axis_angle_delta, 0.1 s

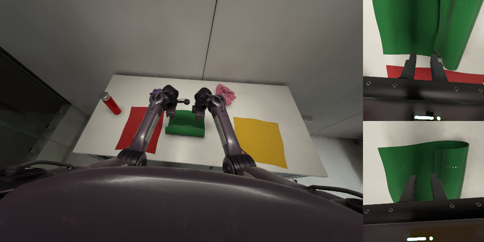R 535 -62 967, 0 0 -100, -100 0 0, 26. L 537 99 967, -1 0 -100, -100 0 1, 26. Base. Head 5 60. Camera 124 6 1640, 49 4 -87, 9 -100 0

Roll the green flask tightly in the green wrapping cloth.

right position: 0.0 0.0 0.6; rotation: -0.93 -0.28 0.24 0.1
left position: 0.1 0.0 0.7; rotation: 0.37 -0.89 0.26 0.2
base: 0.0 0.0 0.0
head: 0.1 -0.1
